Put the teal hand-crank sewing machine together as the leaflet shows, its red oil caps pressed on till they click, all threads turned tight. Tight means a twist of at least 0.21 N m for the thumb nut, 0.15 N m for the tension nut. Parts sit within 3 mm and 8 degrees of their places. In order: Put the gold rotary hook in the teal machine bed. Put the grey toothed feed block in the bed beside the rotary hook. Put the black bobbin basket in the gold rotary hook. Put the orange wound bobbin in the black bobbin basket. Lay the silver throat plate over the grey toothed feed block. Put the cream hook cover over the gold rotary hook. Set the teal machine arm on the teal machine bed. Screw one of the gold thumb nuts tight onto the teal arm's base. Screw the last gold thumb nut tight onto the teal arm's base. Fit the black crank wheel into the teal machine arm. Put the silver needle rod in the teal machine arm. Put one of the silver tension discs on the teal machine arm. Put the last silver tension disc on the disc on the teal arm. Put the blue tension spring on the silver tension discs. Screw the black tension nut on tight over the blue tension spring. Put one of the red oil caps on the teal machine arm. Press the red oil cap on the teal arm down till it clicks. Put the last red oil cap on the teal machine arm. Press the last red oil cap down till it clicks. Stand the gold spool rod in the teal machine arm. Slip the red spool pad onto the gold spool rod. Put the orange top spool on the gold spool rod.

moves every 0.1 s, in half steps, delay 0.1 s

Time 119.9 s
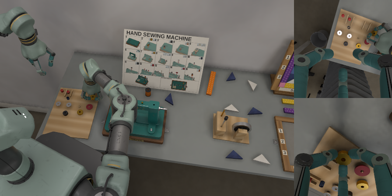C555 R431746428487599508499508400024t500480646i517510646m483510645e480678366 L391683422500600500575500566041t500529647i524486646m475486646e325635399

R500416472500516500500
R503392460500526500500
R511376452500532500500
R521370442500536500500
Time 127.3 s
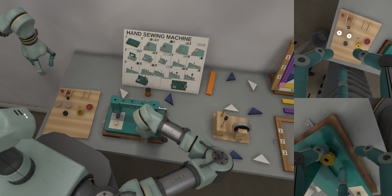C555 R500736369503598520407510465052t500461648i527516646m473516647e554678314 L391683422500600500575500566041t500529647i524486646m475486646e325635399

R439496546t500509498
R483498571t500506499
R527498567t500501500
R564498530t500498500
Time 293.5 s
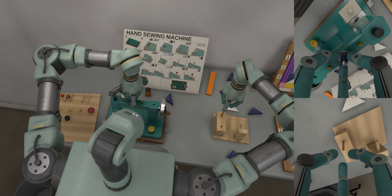C555 R591716395500600500544501410021t500481646i517510646m484509646e618656330 L485701394500600500407500536018t500517647i516492647m485492647e415646396

L493446499
L475438500i505497500
L449442500
L414464501
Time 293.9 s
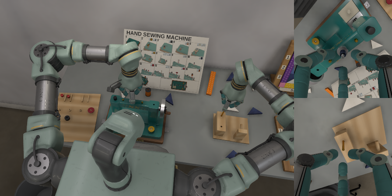C555 R591716395500600500544501410021t500481646i517510646m484509646e618656330 L484694394500600500407500536035t500526647i522487647m478488647e415642395

L384490503
L366520504500498500500
L360542504
L361558502
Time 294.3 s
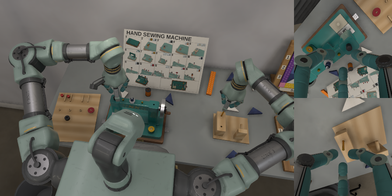C555 R590716395500600501544501410021t500481646i517510646m484509646e618656330 L467692395500600501406500535035t500526647i522487647m478487647e400640391

L364568502
L367572502
L368578501
L371580501
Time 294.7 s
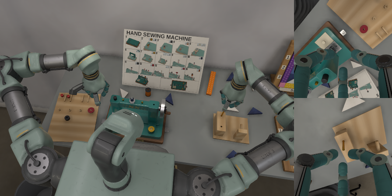C555 R590716395500600500544501410021t500481646i517510646m484509646e618656330 L446703396500600500406500535035t500526647i522487647m478487647e380647383

L373584502499498501500
L376586502
L378590502
L381592502
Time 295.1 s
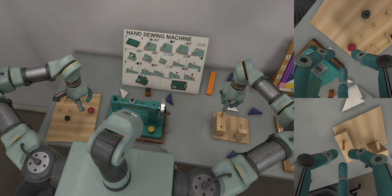C555 R590716395500600501544501410021t500481646i517510646m484509646e618656330 L426717397500600500406500534035t500526647i522487647m478487647e364655371

L385594501
L397588501
L414580501e466520452
L438562500
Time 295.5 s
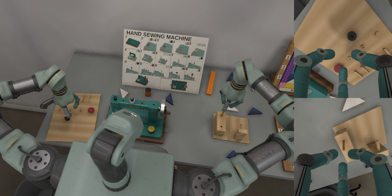C555 R590715395500600500544500410021t500481646i517510646m484509646e618656330 L409731398500600499406500534035t500526647i522487647m478487647e353661359

L460544500
L479524499
hold
L497502497
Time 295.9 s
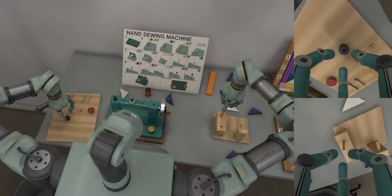C555 R590716395500600500544500410021t500481646i517510646m484509646e618656330 L402739398500600500406500534035t500526647i522487647m478487647e350663354

hold
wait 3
L504496499
hold
hold
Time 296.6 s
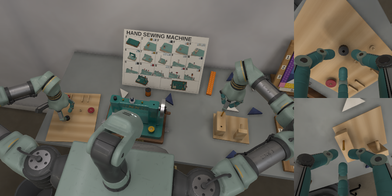C555 R590716395500600500544500410021t500481646i517510646m484509646e618656330 L402739398500600500406500534035t500526647i522487647m478487647e350663354

hold
hold
L499506499
L497516500
L497532500
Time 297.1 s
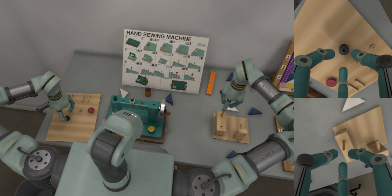C555 R590716395500600500544500410021t500481646i517510646m484509646e618656330 L403739398500600500406500534035t500526647i522487647m478487647e350663354

L497542500
L499542499
L500534500
L500524497
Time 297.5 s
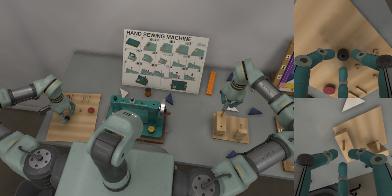C555 R590716395500600500544500410021t500481646i517510646m484509646e618656330 L402745399499600500406500534035t500526647i522487647m478487647e351666355

L500518497t500495500i496502500m504502500
L500512497t500488500i490506500m510505500
L500508497t500496499i495503498m505503498
Lt500498500i497501500m502501500
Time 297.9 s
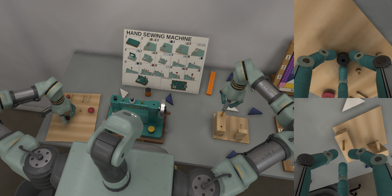C555 R590716395500600500544500410021t500481646i517510646m484509646e618656330 L402749399499600500406500534023t500519647i517490647m482490647e351667355

Lt500497499i497502499m503502499
Lt500491497i490505496m509505496
Lt500487494i484509492m515509492
Lt500487494i482510490m517509491
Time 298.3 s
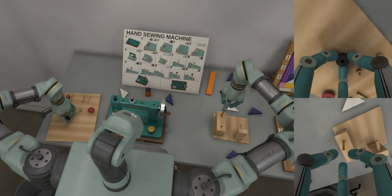C555 R590716395500600501544500410021t500481646i517510646m484509646e618656330 L402749399500600500406500534019t500517646i516491646m484491646e352667355

hold
hold
L500492500i483510491m515508492
L501484499
L501470499
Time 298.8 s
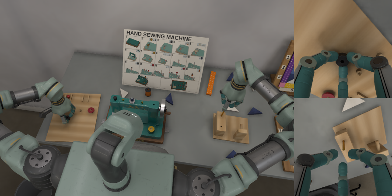C555 R590716395500600500544500410021t500481646i517510646m484509646e618656330 L402749399500600500406500534018t500516646i515491646m485492646e352667355

L506456497
L517434497
L533414496
L555396496
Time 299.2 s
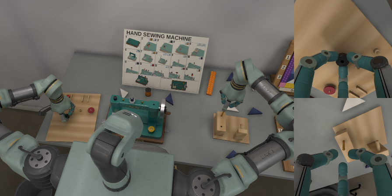C555 R590716395500600500544500410021t500481646i517510646m484509646e618656330 L403744399500600500406500534018t500516646i515491646m485492646e351665355

L574386495
L591384495
L600388493
L610396492e566450578
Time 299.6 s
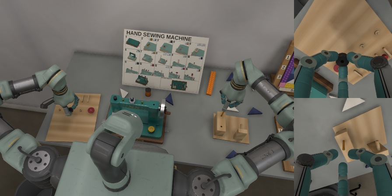C555 R590715395500600500544500410021t500481646i517510646m484509646e618656330 L413727398500600500406500534018t500516646i515491646m485492646e354660360

L616402492500502500500
L623408490
L627414492
L630422492
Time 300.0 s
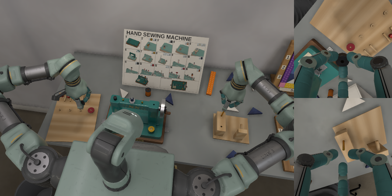C555 R590715395500600500544500410021t500481646i517510646m484509646e618656330 L431712397499600500406499535018t500516646i515491646m485492646e365652372

L633426492
L634432490i483510490m516507492
L636436489
L639440489
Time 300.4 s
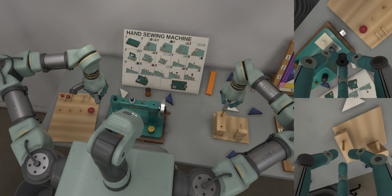C555 R590716395500600500544500410021t500481646i517510646m484509646e618656330 L451700396499600500406499535018t500516646i515491646m485492646e383646384

L637448490
L629458490
L613470492
L585484492500502497500
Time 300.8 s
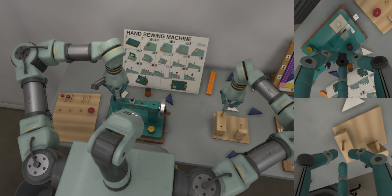C555 R591716395500600500544500410021t500481646i517510646m484509646e618656330 L473692395499600500406499535018t500516646i516491646m485491646e404640392

L557494495
L530500496
hold
hold
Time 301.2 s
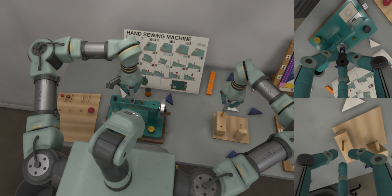C555 R591716395500600500544501410021t500481646i517510646m484509646e618656330 L485690394500600500406500535018t500516646i516491646m485491646e415639394

hold
hold
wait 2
L494498497
L493498499
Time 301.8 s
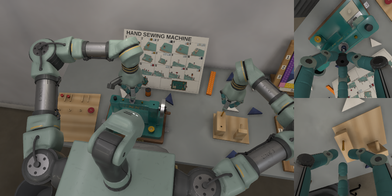C555 R591716395500600500544501410021t500481646i517510646m484509646e618656330 L485690394500600500407500536018t500516646i516491646m485491646e415639395

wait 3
L497498497
hold
hold
L497504497
L497510497
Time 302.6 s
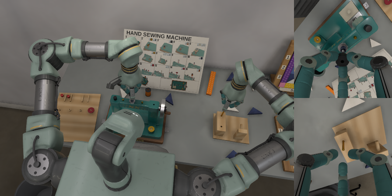C555 R591716395500600500544501410021t500481646i517510646m484509646e618656330 L485690394500600500407500536018t500516646i516491646m485491646e415639394

L496520499
L496524499i482509490m515507493
L496524499
L497518497
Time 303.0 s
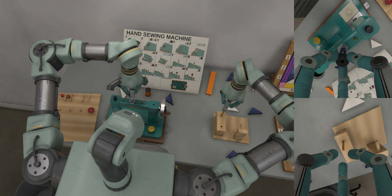C555 R591716395500600500544501410021t500481646i517510646m484509646e618656330 L485693394500600500407500536018t500516646i516491646m485491646e415641395

L499514499
L499510499
hold
L497502497
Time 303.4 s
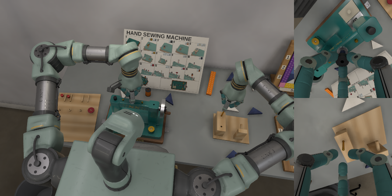C555 R591716395500600500544501410021t500481646i517510646m484509646e618656330 L485696395500600500407500536018t500516646i515491646m485491646e415643395

hold
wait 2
L497500497t501482491i473516481m525512484
L497502497t501473483i464521468m535518472
L497504497i463521467m535518471
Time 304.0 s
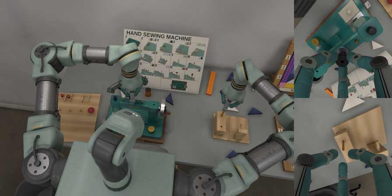C555 R591716395500600500544501410021t500481646i517510646m484509646e618656330 L485697394500600500407500536018t500516646i515491646m485491646e414643395

L497506497t501479488i470517478m528514481
L497502497t500493497i489506495m510505496
L499498496t500501500i501500500m499499500
L506498492501500501500t500502500i502499500m498498500
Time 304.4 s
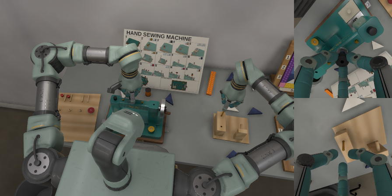C555 R591716395500600500544500410021t500481646i517510646m484509646e618656330 L485697395500600500407500536017t500516646i515491646m485492646e414644395

L517500492t500503500i503498500m498498500
L535500504t500503500i504498500m497497500
L551498514t500505499i505497500m496497500
L565498503t500502499m496498500
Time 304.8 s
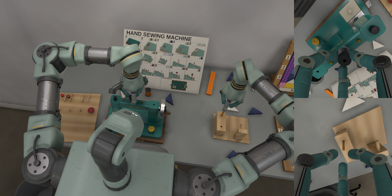C555 R590716395500600500544500410021t500481646i517510646m484509646e618656330 L486697394499600500407499535027t500523647i518489646m483490646e417644396

L568498480
L544498451t500495498
L510498434t500493498
L466496443
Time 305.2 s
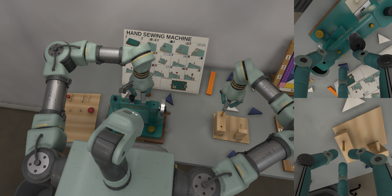C555 R591716396500600500544500410021t500481646i517510646m484509646e618656330 L496698394499600500407499536035t500527647i522487646m479488646e426643396

R494494497 L436496473t500499500
L435498514
L453500547t500501501
L494500559
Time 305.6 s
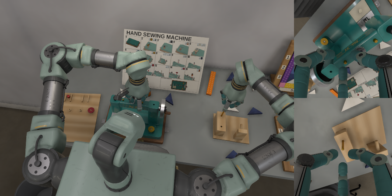C555 R591715395500600501544501410021t500481646i517510646m484509646e618656330 L490697387500600500407499536032t500523646i522487646m479488646e421644396

L532498555
L561498527t500499500
L568498489t500495499
L545498452t500493498
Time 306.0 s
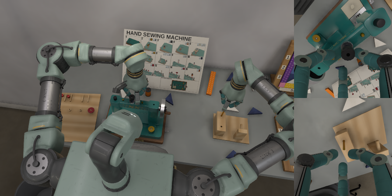C555 R590716396500600500544500410021t500481646i517510646m484509646e618656330 L492698396499600500406499535038t500531648i522487646m479488646e424643396

L510496431t500492497
L468496442t500495498
L438496472t500499500
L436500515t500502501
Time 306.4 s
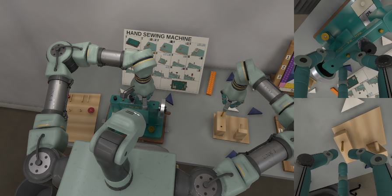C555 R591716395500600501544501410021t500481646i517510646m484509646e618656329 L495698388499600501407499536032t500523646i522487646m479488646e426644396

L453500547
L494500559
L532498555t500503501
L562498526
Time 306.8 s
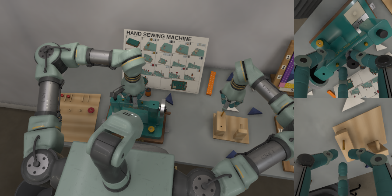C555 R590715395500600501544501410021t500481646i517510646m484509646e618656330 L487698391499600500406499535035t500527647i522487646m479488646e418644396

L568498489
L545498452t500493498
L510496431t500492497
L468496442t500494498
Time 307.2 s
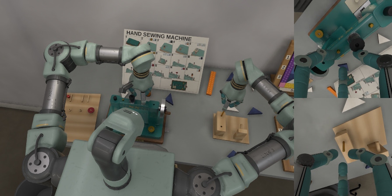C555 R591716396500600500544500410021t500481646i517510646m484509646e618656330 L496698394499600500407499536035t500528647i522487646m479488646e426643396

L439496470t500499500
L438498514t500501501
L455500545t500502501
L494500559
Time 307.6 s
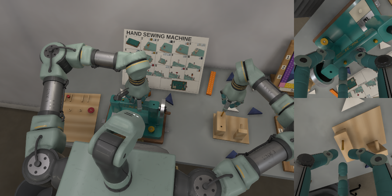C555 R591715395500600501544501410021t500481646i517510646m484509646e618656330 L490698388500600501407499536032t500523646i522487646m479488646e421644396

L531500554t500503501
L558498527
L565498492
L551498475t500493498
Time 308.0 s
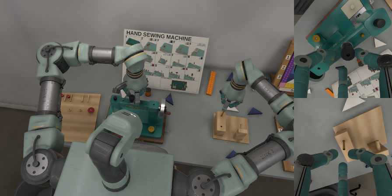C555 R590716395500600500544500410021t500481646i517510646m484509646e618656330 L490698396499600500406499535038t500531648i522487646m479488646e421644396

L528496472t500492497
Lt500494498
Lt500499500
Lt500501501
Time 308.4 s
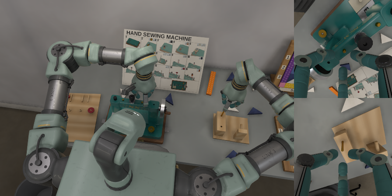C555 R591716395500600501544501410021t500481646i517510646m484509646e618656329 L497698393499600500407499536033t500523646i522487646m479488646e427643396

Lt500502501
hold
hold
L501498496
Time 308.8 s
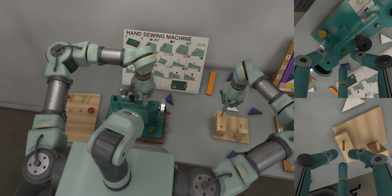C555 R590716395500600500544500410021t500481646i517510646m484509646e618656330 L497698393499600500407499536033t500524647i522487646m479488646e427644396

hold
hold
L499498499
hold
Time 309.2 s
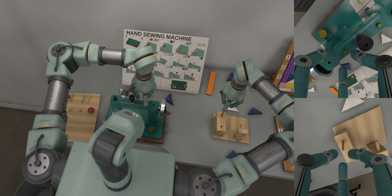C555 R591716395500600501544501410021t500481646i517510646m484509646e618656330 L497698393499600500407499536033t500525647i522487646m479488646e427644396

hold
hold
L492498475
L482498456
L459498456
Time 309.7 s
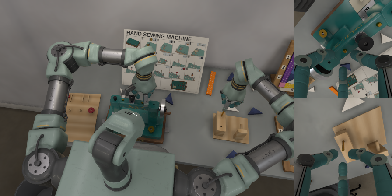C555 R591716395500600500544501410021t500481646i517510646m484509646e618656330 L497698392499600500407499536033t500525647i522487646m479488646e428644396

L439496476
L439496513
L455498542
L491500559t500503501
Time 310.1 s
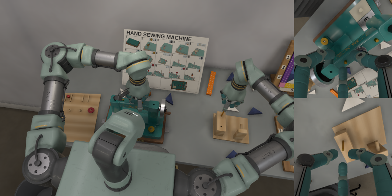C555 R591716395500600501544501410021t500481646i517510646m484509646e618656330 L491698387500600500407499536032t500522646i522487646m479488646e421644396

L528500559t500505501
L559498537
L571500495t500494498
L550498453t500492498
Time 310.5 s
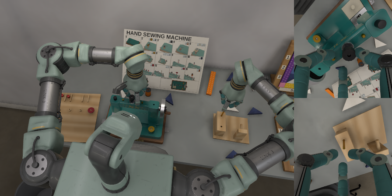C555 R590715395500600500544500410021t500481646i517510646m484509646e618656330 L490698395499600500406499535039t500533648i522487646m479488646e422644396

L513496431t500491498
L466496441
L436496470t500499500
L433498515t500501500
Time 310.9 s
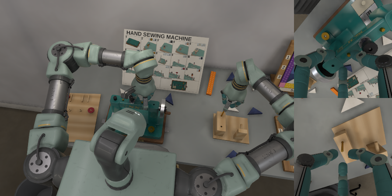C555 R591716395500600501544501410021t500481646i517510646m484509646e618656329 L496698388499600501407499536033t500524646i522487646m479488646e426644396

L455500548
L494500559
L534498557t500502501
L559498526
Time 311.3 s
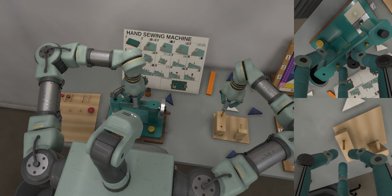C555 R590715395500600501544500410021t500481646i517510646m484509646e618656330 L487698391499600500406499535035t500527647i522487646m479488646e418644396

L566498493t500494499
L551496475t500492498
Lt500492498
L509496483t500497499
